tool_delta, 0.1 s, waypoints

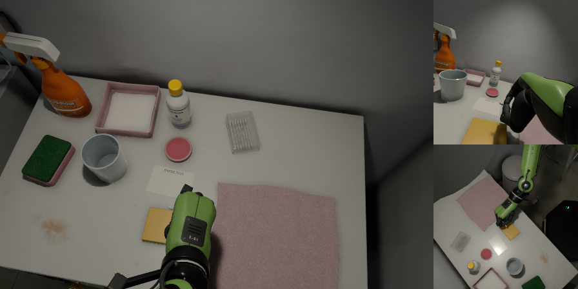R -70 593 175, -23 89 39, 34 -30 89, 0, tips 17 39 106, 19 51 108, 7 44 63, -10 42 57. Camera 677, 0 89 45, 100 1 0

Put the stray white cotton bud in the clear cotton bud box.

R487509486477508502500t501503498i501496497m500500499r500500500
